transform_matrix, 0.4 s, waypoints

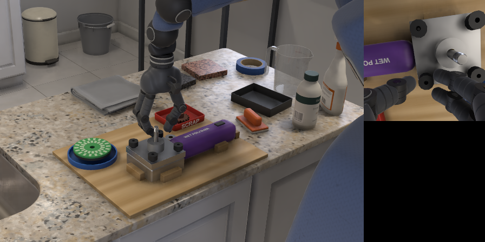R 702 -27 1016, 0 1 -100, 22 97 0, 24, tips 0 -24 177, 15 22 178, -15 22 178. Base. Camera -369 880 1784, 65 -60 -47, -66 -75 4
matrix: -0.975 0.224 -0.004 0.702 0.224 0.975 0.005 -0.027 0.005 0.004 -1.000 1.016; gripper: 0.024; thumb: 0.000 -0.024 0.177; index: 0.015 0.022 0.178; middle: -0.015 0.022 0.178
base: 0.000 0.000 0.000

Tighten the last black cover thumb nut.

matrix: -0.975 0.221 0.001 0.702 0.221 0.975 0.006 -0.027 0.000 0.006 -1.000 1.008; thumb: 0.000 -0.024 0.176; index: 0.015 0.023 0.178
